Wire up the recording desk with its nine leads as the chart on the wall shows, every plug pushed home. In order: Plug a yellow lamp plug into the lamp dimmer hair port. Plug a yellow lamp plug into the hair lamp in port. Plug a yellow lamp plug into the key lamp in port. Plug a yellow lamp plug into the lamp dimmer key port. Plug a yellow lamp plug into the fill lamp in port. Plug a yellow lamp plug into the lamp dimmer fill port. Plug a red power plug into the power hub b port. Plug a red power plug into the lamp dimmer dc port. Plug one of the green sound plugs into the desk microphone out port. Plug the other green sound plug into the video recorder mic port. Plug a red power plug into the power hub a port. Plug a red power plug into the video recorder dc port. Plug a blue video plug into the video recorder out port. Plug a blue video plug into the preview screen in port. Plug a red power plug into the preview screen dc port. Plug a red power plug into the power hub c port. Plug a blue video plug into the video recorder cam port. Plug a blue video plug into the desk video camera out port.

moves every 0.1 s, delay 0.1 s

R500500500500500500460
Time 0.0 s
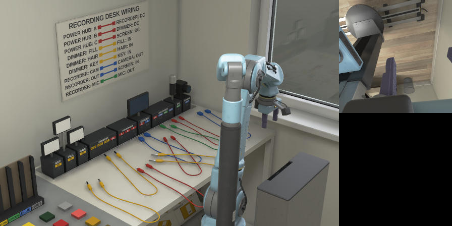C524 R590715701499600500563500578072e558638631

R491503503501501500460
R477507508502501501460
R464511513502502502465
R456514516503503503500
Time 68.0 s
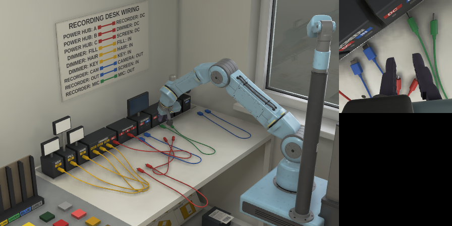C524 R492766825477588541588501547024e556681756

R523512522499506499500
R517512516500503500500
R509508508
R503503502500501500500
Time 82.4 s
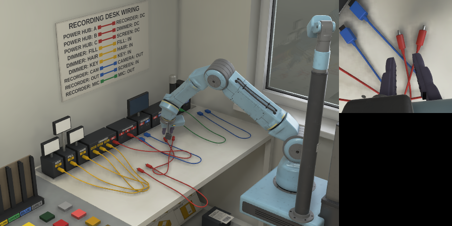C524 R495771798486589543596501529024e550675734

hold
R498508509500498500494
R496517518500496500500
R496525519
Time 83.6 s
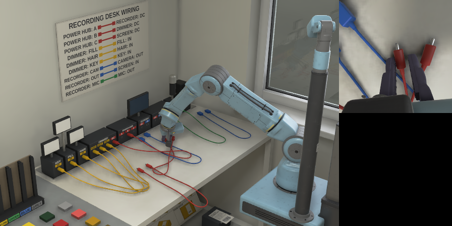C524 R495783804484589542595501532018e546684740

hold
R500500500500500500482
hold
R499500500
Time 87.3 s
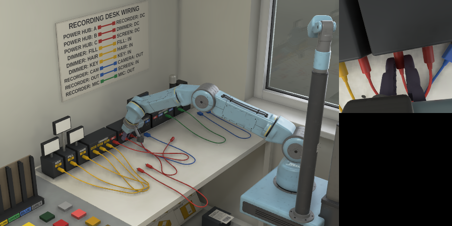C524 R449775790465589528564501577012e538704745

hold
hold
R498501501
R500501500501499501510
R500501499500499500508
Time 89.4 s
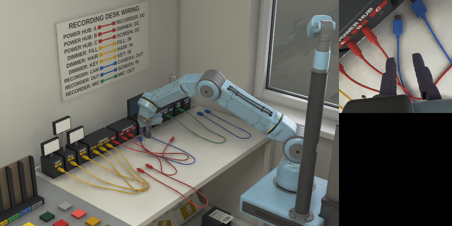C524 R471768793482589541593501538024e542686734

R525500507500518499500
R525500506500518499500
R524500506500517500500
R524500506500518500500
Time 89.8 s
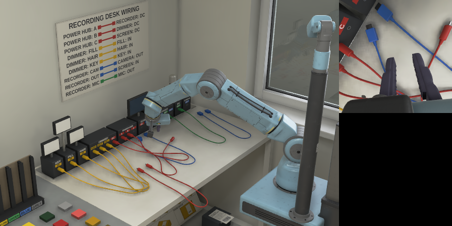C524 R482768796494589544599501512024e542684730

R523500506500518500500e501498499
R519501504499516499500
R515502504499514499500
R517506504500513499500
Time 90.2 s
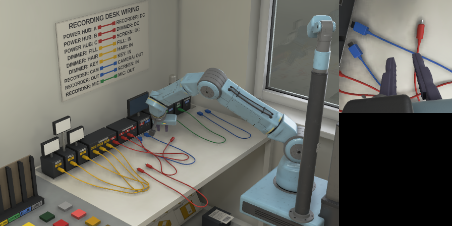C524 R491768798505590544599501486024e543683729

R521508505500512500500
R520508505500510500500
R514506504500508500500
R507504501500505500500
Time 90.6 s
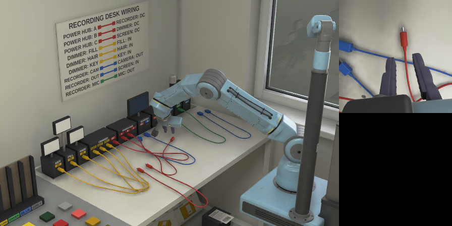C524 R499771801513590542595500470024e542684729

hold
hold
R500500500
R501502501
R502511505500501500500
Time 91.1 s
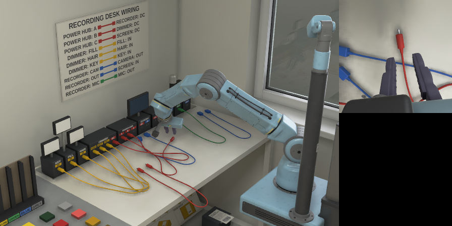C524 R500772801514590542595500467024e542685729

R503520509500502500500
R504522510
R504519509500501500500
R504516507500501500500
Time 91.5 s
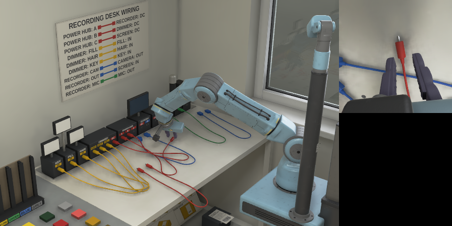C524 R501779804515590542594500465024e540689732

R503512505
hold
R501501501
hold
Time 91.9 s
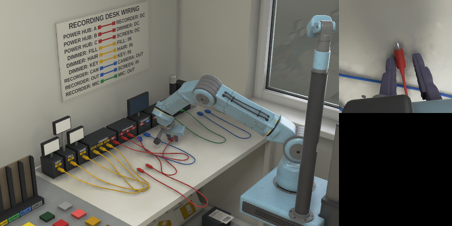C524 R502783806515590541594500465024e539692734

R500500500500500500476
hold
hold
hold
hold
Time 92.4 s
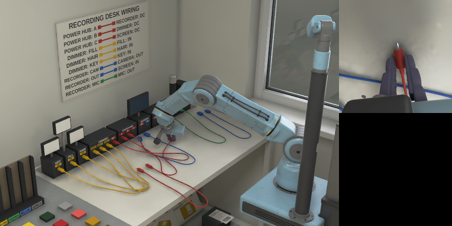C524 R502783806515590541594500465013e539692734

hold
hold
hold
R498490505500496500500
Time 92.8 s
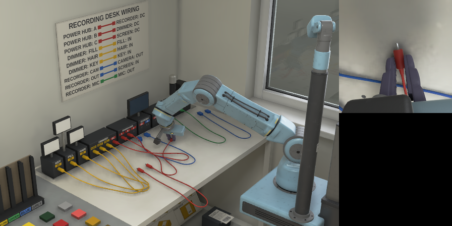C524 R502783806515590541594500465012e539692734

R496481510500491500500
R496484511500486500500
R495494510500483500500
R495498512500481500500
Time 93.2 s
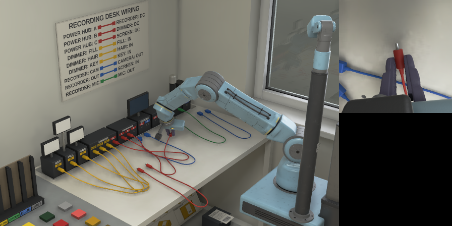C524 R501778809510590543597500476012e542688737

R495498513500481500500
R494498514500481500500
R494499513500481501500
R494499513500481501500
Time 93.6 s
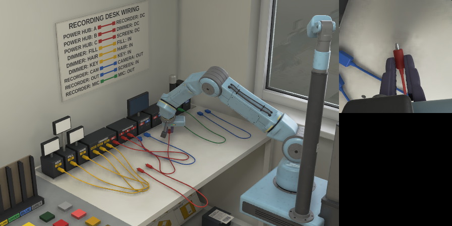C524 R498777815498590544600500505012e546686743

R494498513500481500500
R494498513500481500500
R495499513500481500500
R495498513500482501500
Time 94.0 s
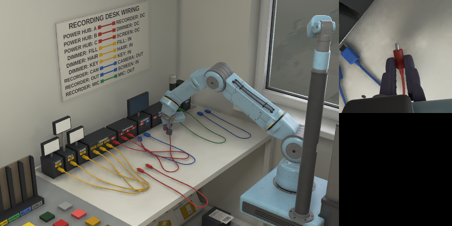C524 R496777820485590542594501533012e552685753

R494498513500482501500
R494498513500481500500
R494499512500481500500
R495500510500481501500
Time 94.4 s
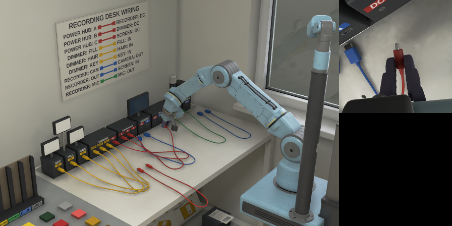C524 R493776826473589536581501558012e559686764

R496500510500483501500
R494499511500489500500
R492499510500494500500
R494500506
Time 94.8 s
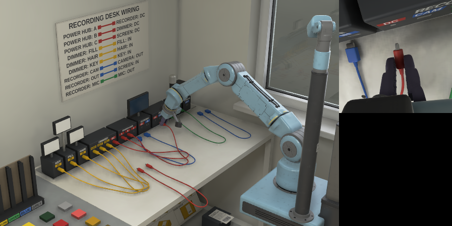C524 R491775830465589529565501576012e565690774

hold
hold
hold
R497500503500499500500
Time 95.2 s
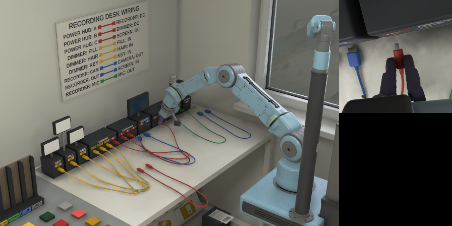C524 R489775832464589528564501577012e565692775

R493499506499498499500
R493499506
R494499505
R495500504
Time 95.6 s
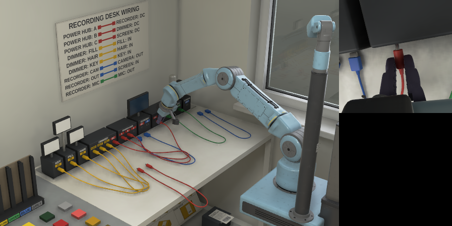C524 R487775834465590527562501578012e564695776

R493501505
R493501505
R492501506
R492501506
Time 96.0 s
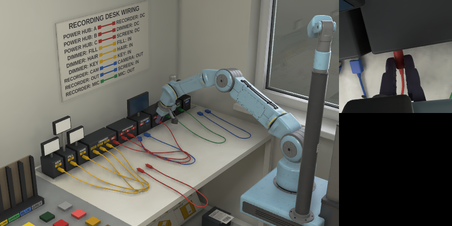C524 R486775835466590526563501578012e563698777

hold
hold
R497500501
R499501500501500501510
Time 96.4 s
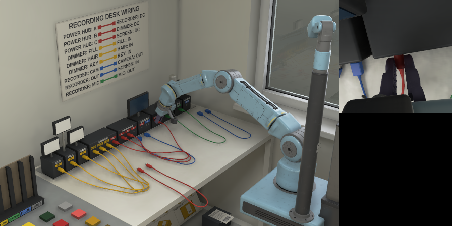C524 R485775836466590526563501578012e562699777

R500500500501500501508
hold
R500500500
hold
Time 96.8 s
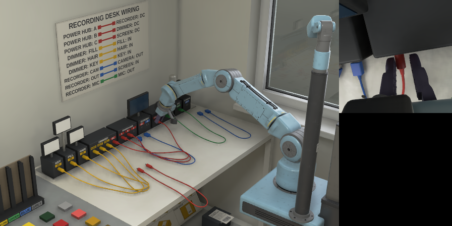C524 R485775836465590527563501578020e563698777

R501497498
R502492495500500500511
R504484492
R504480487
R495486475500502500500
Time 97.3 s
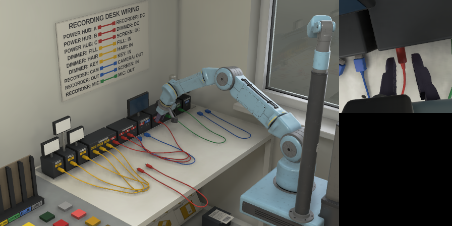C524 R486771834465590527563501578028e564694775

R484498464500505500500
R478504459500506500500
R480506462501505501500
R485507471501504501500
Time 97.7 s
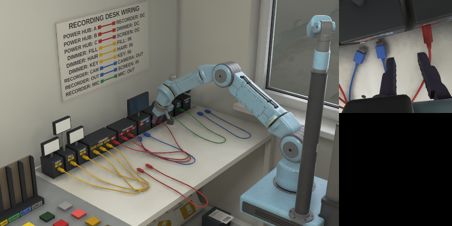C524 R481769820466590529567501574031e559687765

R489509480500503500500
R495506490
hold
hold
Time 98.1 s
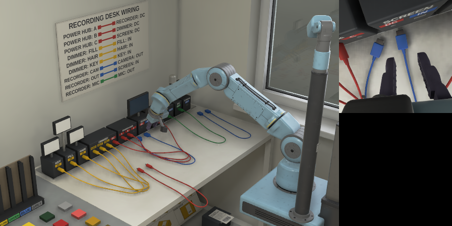C524 R476772810467589531570501571031e554687758

R500500500
R499502500
R497510503500499500500
R494519507500498500500
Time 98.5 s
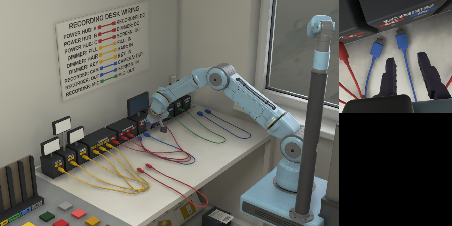C524 R476772810467589531570501571031e554687758

R493522509500498500500
R494519507
R496515505500499500500
R497512505
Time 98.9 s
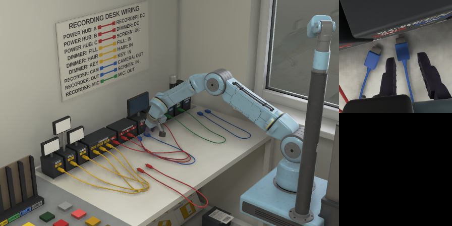C524 R473780813466589530569501573031e551695761

hold
hold
hold
R500501500500500500469
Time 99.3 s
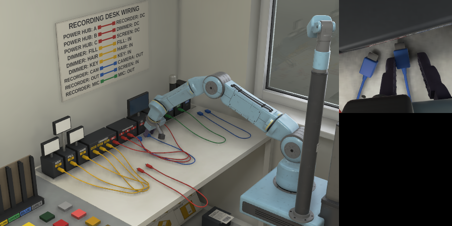C524 R473783815466589530568501573031e550698763

hold
hold
hold
hold
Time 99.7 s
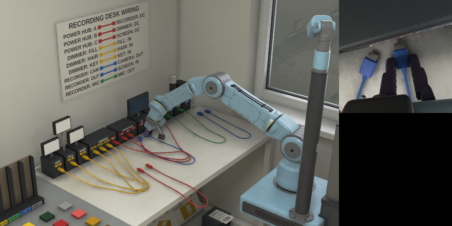C524 R473783815466589530568501573019e550698763

hold
hold
hold
R502487498
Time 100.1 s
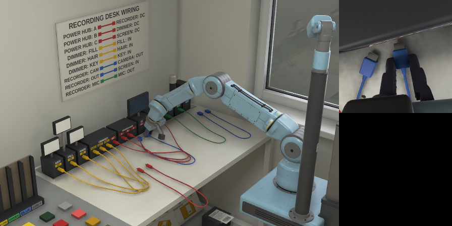C524 R473783815466589530568501573018e550698763

R505474497
R509466499
R513469505
R521480518500499500500
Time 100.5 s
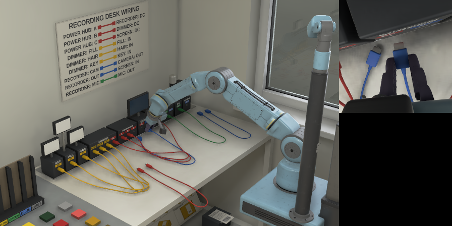C524 R475774814466589530568501573018e553691761

R529492531500498500500
R532500538e527500530
R532500538500498500500e527502529
R534499539
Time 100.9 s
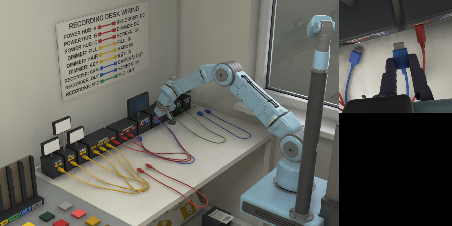C524 R486769825466589530567501574018e563687769

R533500538500498500500
R533500538
R532501538500499500500
R526504533500499500500
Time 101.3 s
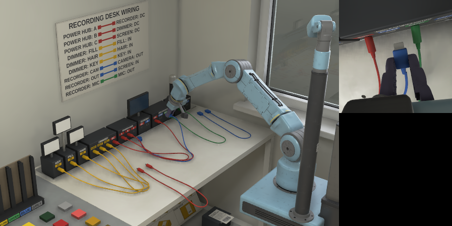C524 R500769842465589529565501576018e574689780

R519508527500499500500
R508513517500499500500
R500515509
R497511503
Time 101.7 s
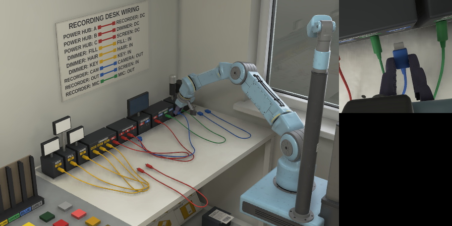C524 R508772854464589528564501577018e579695787

R499503501
hold
hold
R496501503
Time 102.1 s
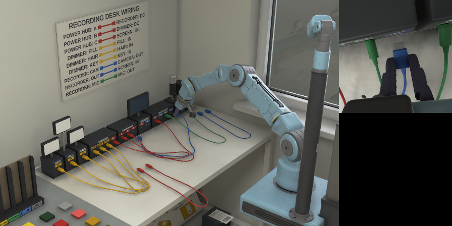C524 R507774855464589528563501577018e579697788

R493500505500500499500
R493501505
R495500505
R493500506
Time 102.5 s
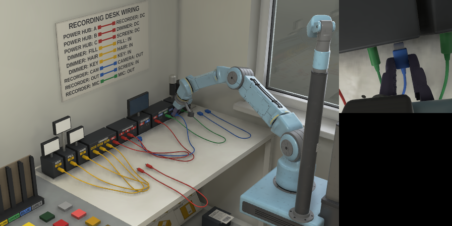C524 R505775857465589528564501577018e577700788

R490500508
hold
hold
hold
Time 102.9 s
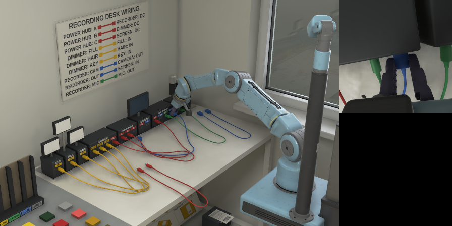C524 R503775858466590528564501577018e574705789

R497500502500500501500
R499500500500500501510
R500501500501500501508
hold
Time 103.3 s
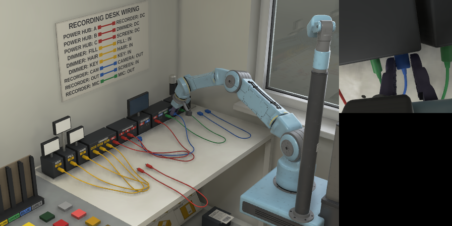C524 R503775858465590528564501577026e575704789

R500500500500500500500
R500499500
R501496498
R502492495500500500504
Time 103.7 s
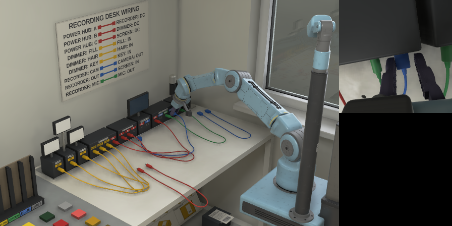C524 R503775858465590528564501577027e575704789

R503484491500501500500
R502478486500502500500
R490483475500507500500
R475493465500512500500
